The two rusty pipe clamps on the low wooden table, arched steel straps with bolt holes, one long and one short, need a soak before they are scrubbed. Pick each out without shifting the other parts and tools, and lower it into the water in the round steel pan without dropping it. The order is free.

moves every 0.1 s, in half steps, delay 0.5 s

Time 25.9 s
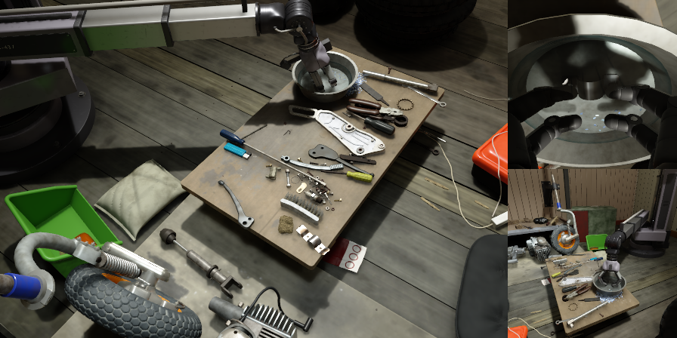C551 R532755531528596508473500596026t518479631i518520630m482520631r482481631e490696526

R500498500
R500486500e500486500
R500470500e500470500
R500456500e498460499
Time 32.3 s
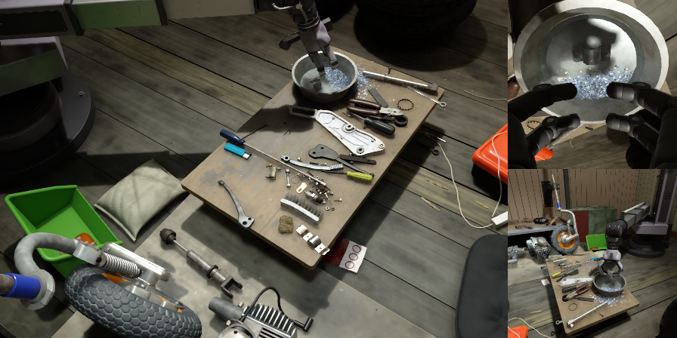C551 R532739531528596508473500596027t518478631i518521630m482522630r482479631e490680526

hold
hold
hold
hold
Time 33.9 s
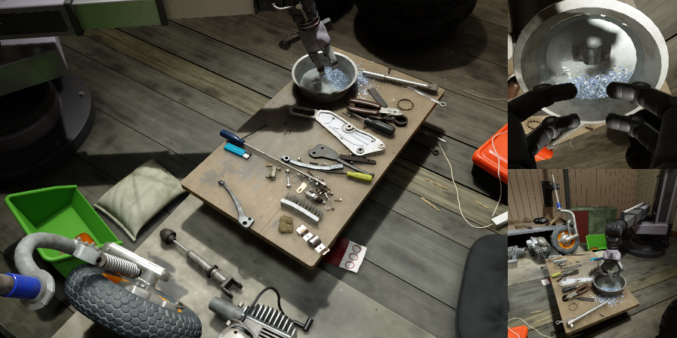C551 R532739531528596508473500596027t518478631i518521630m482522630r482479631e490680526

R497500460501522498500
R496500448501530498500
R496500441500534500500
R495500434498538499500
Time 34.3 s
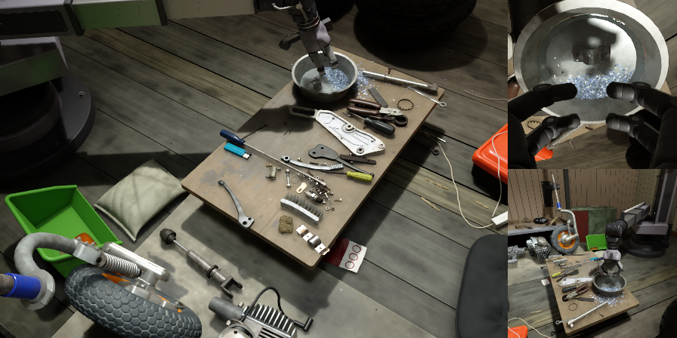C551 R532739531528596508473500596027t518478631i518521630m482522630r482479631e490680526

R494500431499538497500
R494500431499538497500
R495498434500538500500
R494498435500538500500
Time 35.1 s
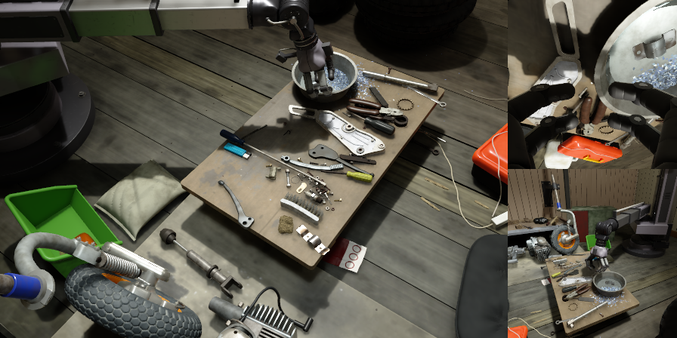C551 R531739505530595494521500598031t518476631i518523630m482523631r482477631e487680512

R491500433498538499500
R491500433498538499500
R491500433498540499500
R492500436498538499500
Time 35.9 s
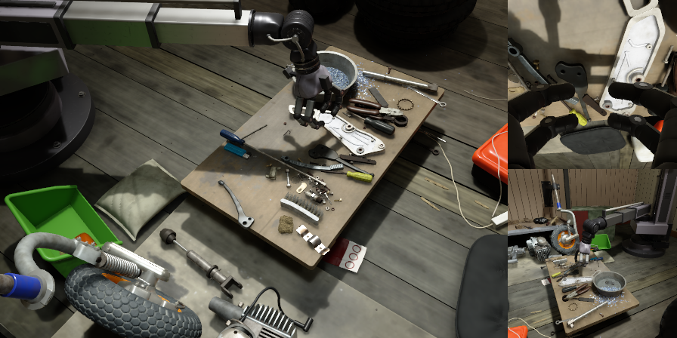C551 R527738475522595477572500569031t518476631i518523630m482523631r482477631e489680495

R490498435498538499500
R492500436497540501500
R491498438497538501500
R489498437500538500500
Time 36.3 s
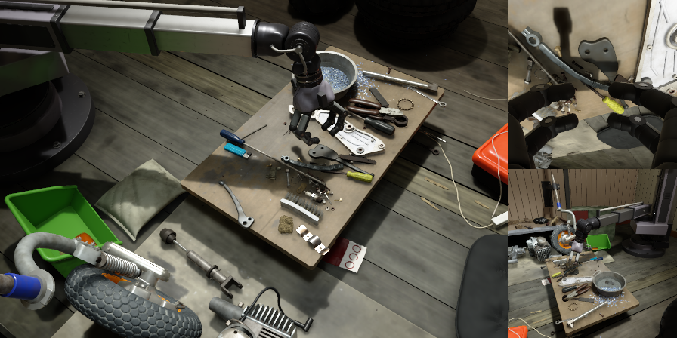C551 R525738461515594470589500546031t518476631i518523630m482523631r482477631e491680486

R488498439500538500500
R490500435497540501500
R491498438497538501500
R490498440500538500500
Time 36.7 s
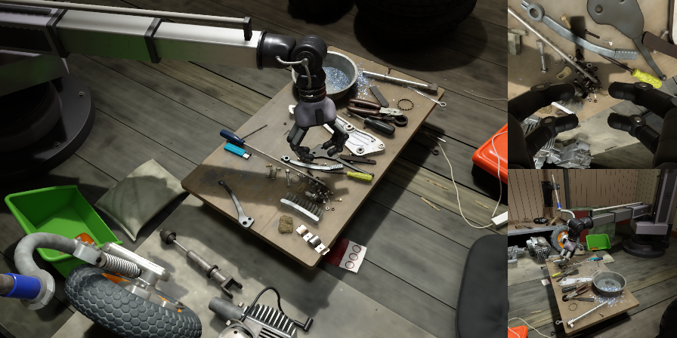C551 R523738448507594466598500521031t518476631i518523630m482523631r482477631e494680475

R490498440500538500500
R490500440497538501500
R491498438497538501500
R491498441499538502500
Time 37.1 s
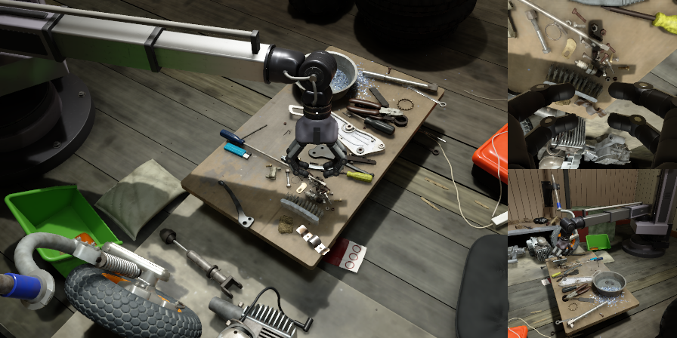C551 R520738434497594465600500492031t518476631i518523630m482523631r482477631e498680463

R491498441499538502500
R490500442498538499500
R491500445498536499500
R491498450499534502500
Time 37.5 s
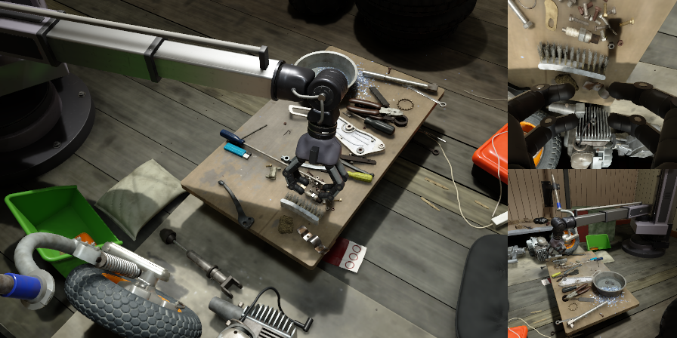C551 R517737419485593467592500460031t518476631i518523630m482523631r482477631e502680450

R495498463499526502500
R496500473500516500500
R496500486500508500500
hold
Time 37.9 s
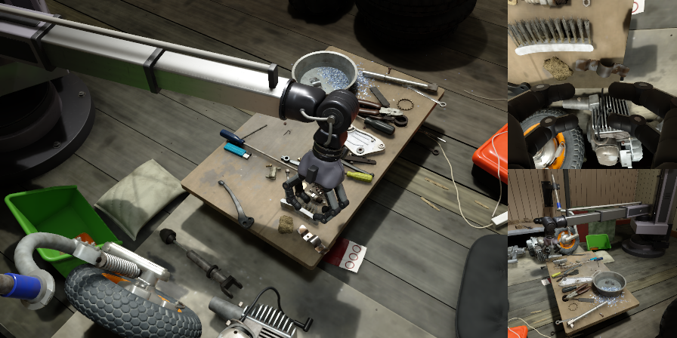C551 R515737407476593472576500435031t518476631i518523630m482523631r482477631e506680436

hold
R502500501
hold
hold
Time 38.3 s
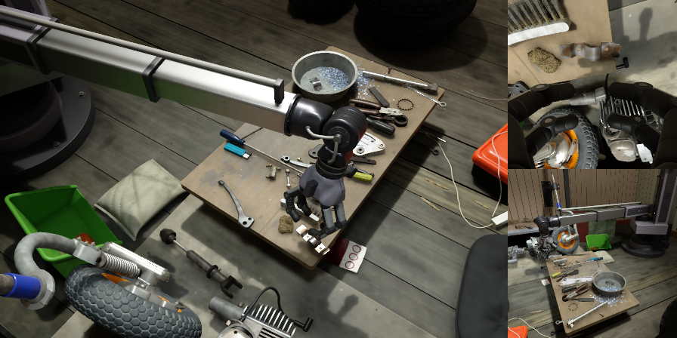C551 R513737399471593476564500423031t518476631i518523630m482523631r482477631e509680425

hold
hold
hold
hold
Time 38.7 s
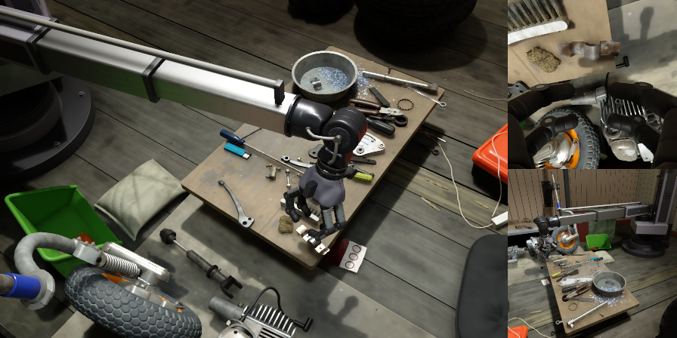C551 R513737399471593476564500423031t518476631i518523630m482523631r482477631e509680425

hold
hold
hold
hold
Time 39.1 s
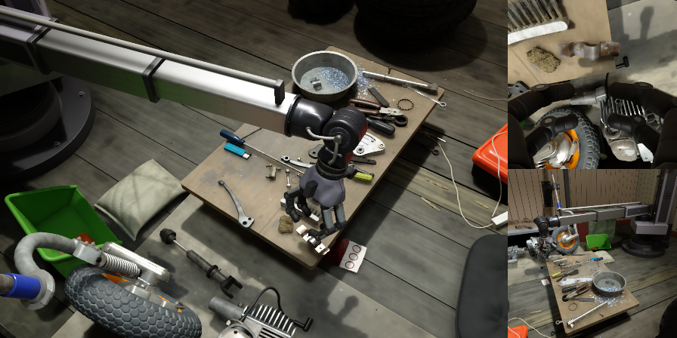C551 R513737399471593476564500423031t518476631i518523630m482523631r482477631e509680425

hold
hold
hold
hold
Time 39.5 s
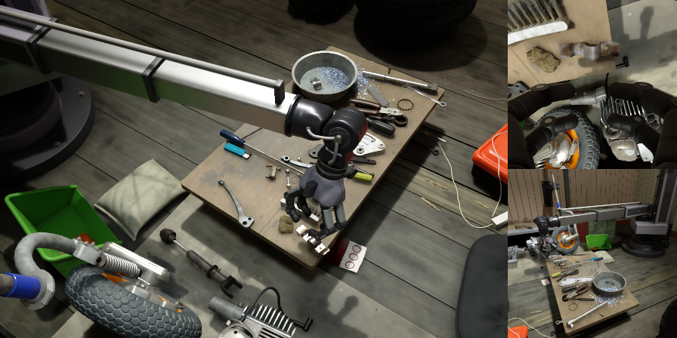C551 R513737399471593476564500423031t518476631i518523630m482523631r482477631e509680425

hold
hold
hold
hold
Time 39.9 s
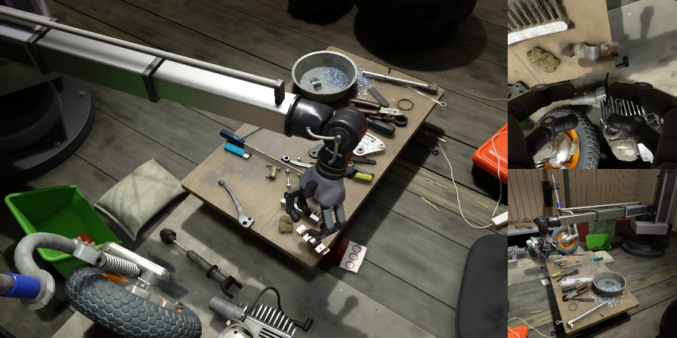C551 R513737399471593476564500423031t518476631i518523630m482523631r482477631e509680425

hold
hold
hold
hold
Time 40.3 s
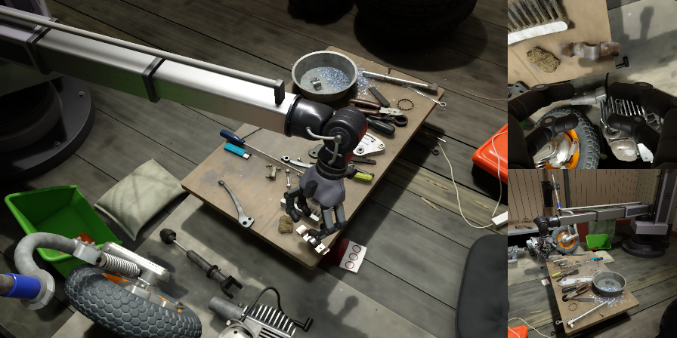C551 R513737399471593476564500423031t518476631i518523630m482523631r482477631e509680425

hold
hold
hold
hold
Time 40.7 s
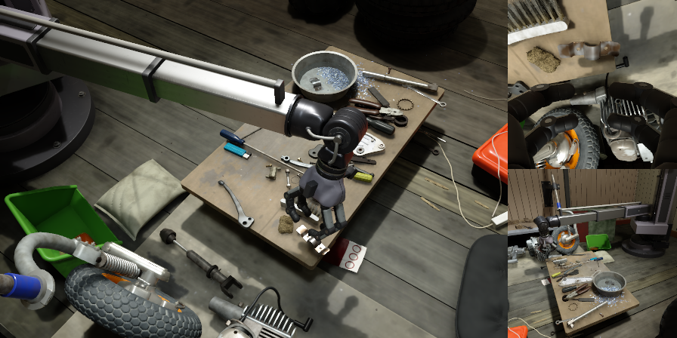C551 R513737399471593476564500423031t518476631i518523630m482523631r482477631e509680425

hold
hold
hold
hold
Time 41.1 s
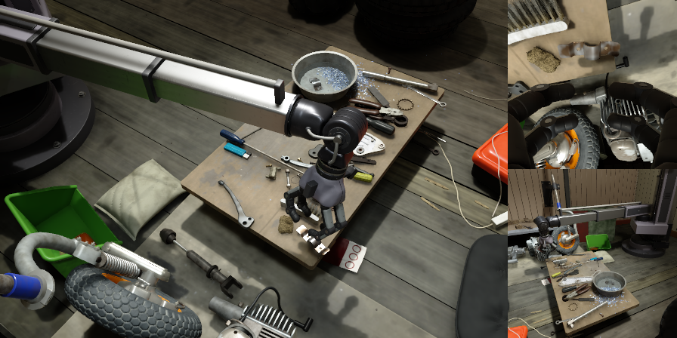C551 R513737399471593476564500423031t518476631i518523630m482523631r482477631e509680425

hold
hold
hold
hold
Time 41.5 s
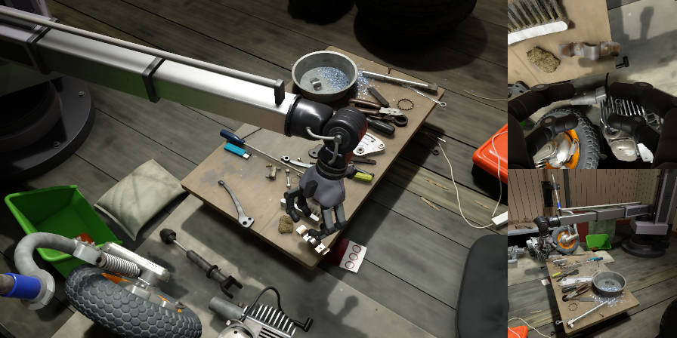C551 R513737399471593476564500423031t518476631i518523630m482523631r482477631e509680425

hold
hold
hold
hold
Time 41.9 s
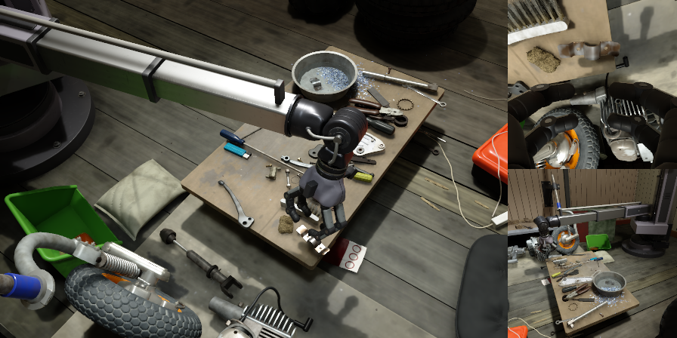C551 R513737399471593476564500423031t518476631i518523630m482523631r482477631e509680425

hold
hold
hold
hold
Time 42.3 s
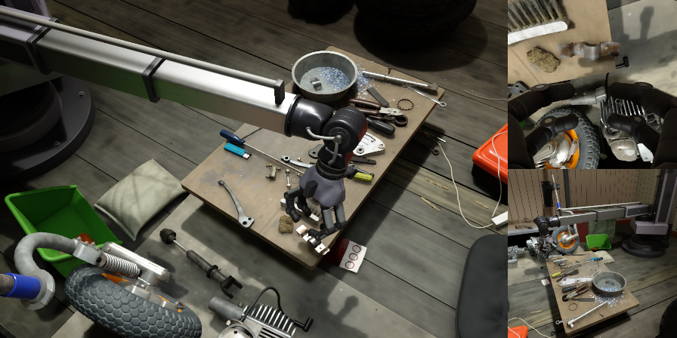C551 R513737399471593476564500423031t518476631i518523630m482523631r482477631e509680425

hold
hold
hold
hold
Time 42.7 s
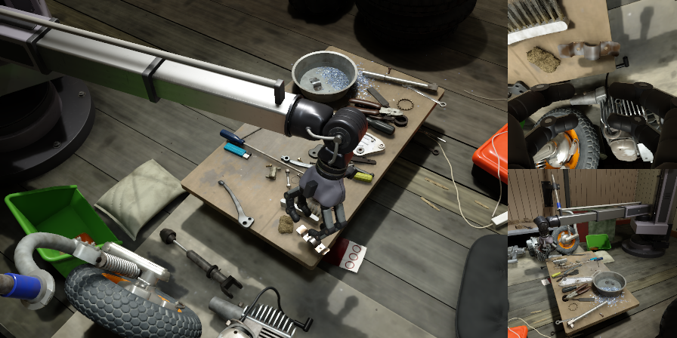C551 R513737399471593476564500423031t518476631i518523630m482523631r482477631e509680425

hold
hold
hold
R500508500e500508500
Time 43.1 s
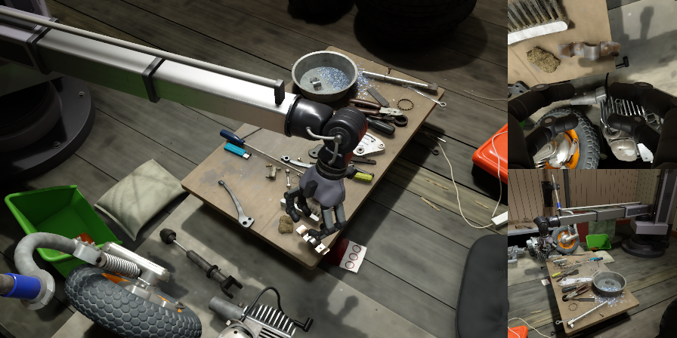C551 R513737399471593476564500423031t518476631i518523630m482523631r482477631e509680425

R500524500e500524500
R500540500e498538499
R500552500e497544496
R500558500e496544495
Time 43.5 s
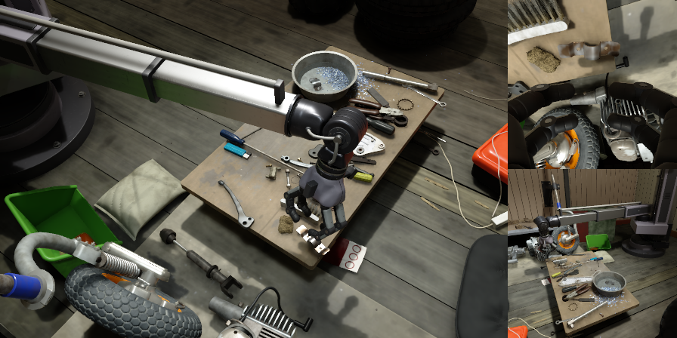C551 R513737399471593476564500423031t518476631i518523630m482523631r482477631e509680425

R500556500e496544495
R500554500e498544499
R500544500e504542502
R500530500e505532503
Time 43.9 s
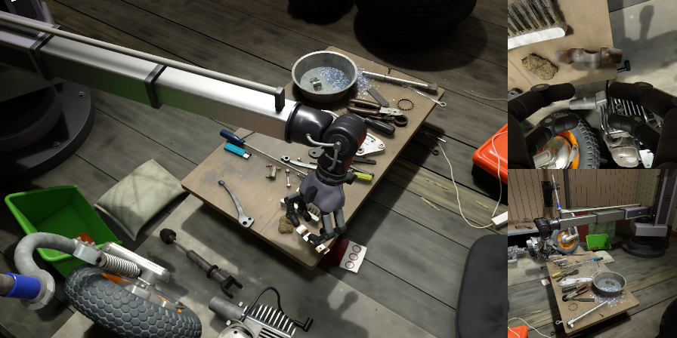C551 R513742399471593476564500423031t518476631i518523630m482523631r482477631e509685425

hold
hold
R500498500
hold
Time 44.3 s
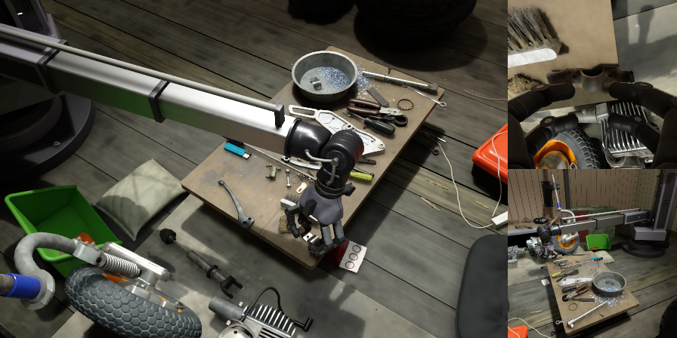C551 R513752399472593477564500423031t518476631i518523630m482523631r482477631e508695424

hold
hold
hold
hold
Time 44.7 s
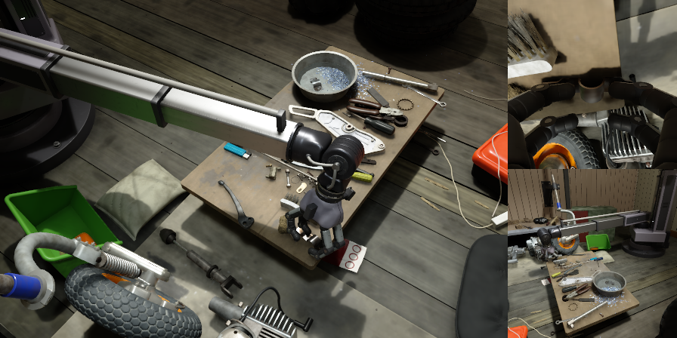C551 R513756399471593476564500423031t518476631i518523630m482523631r482477631e509699425

hold
hold
hold
hold
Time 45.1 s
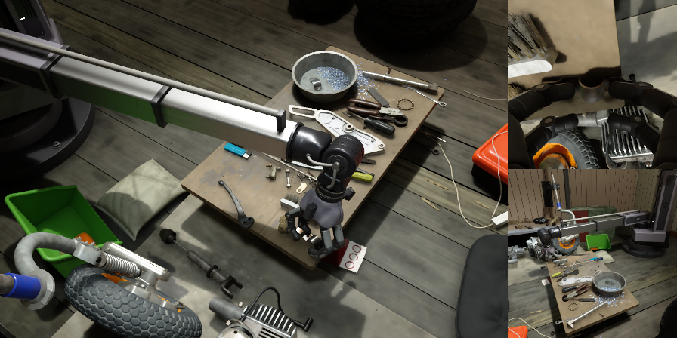C551 R513756399471593476564500423031t518476631i518523630m482523631r482477631e509699425

hold
Rt500502500r500501500
Rt500506500i500495500m500495500r500505500
hold
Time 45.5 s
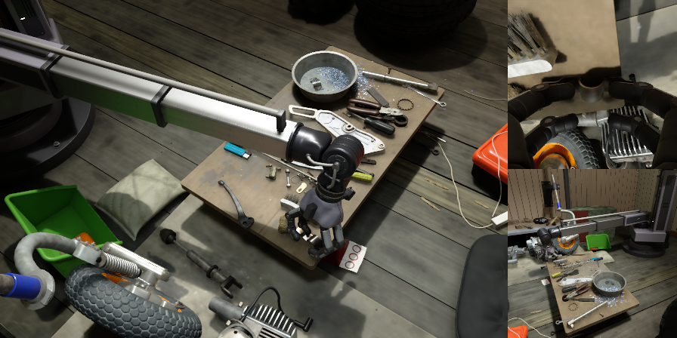C551 R513756399471593476564500423031t518476631i518523630m482523631r482477631e509699425

Ri500495500m500495500r500505500
Rt500502500i500495500m500495500r500505500
Rt500502500i500495500m500495500r500505500
Rt500497500i500499500m500495500r500505500
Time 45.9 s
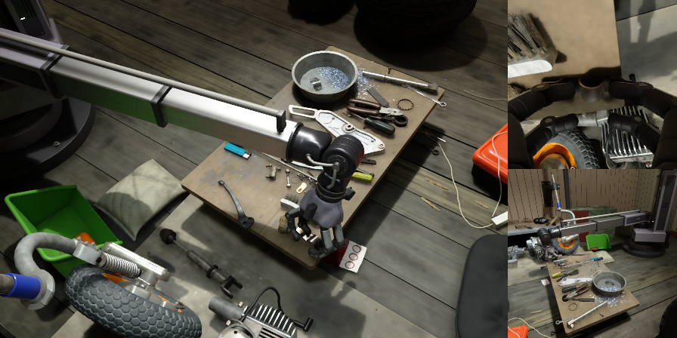C551 R513756399471593476564500423030t518477631i518523630m482523631r482477631e509699425

Ri500500499m500495500r500505500
Rm500495500r500505500
Ri500501500m500495500r500505500
Rm500495500r500505500
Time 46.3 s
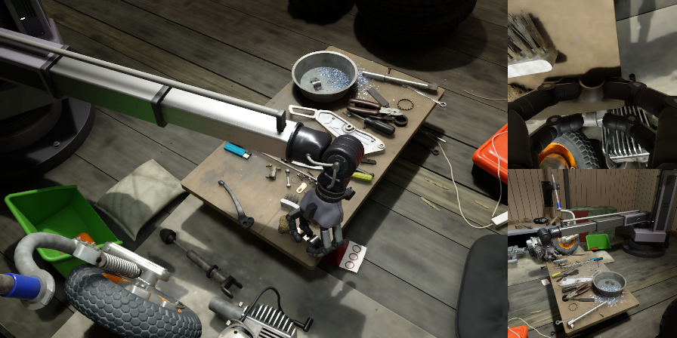C551 R513756399471593476564500423020t518482631i518518631m482517631r482483631e509699425

Rm500495500r500505500
Rm500495500r500505500
Rt500505499i500496499m500497498r500503498
Rt500509497i500492496m500494495r500507495
